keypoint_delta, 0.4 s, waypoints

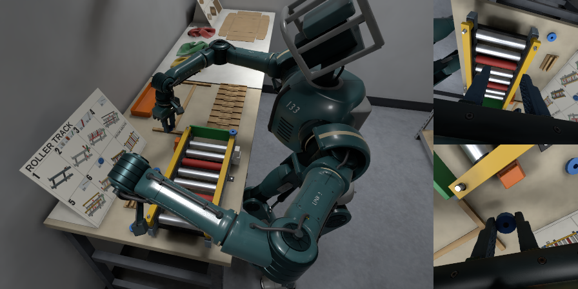R -192 727 839, -1 100 2, -53 1 -85, 28. L -141 581 388, 8 94 34, -98 1 21, 45. Base. Camera 843, 0 70 71, 100 0 0

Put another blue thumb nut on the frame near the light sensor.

R556462510496500492512500508 L501499501499500498499500498 B500500500
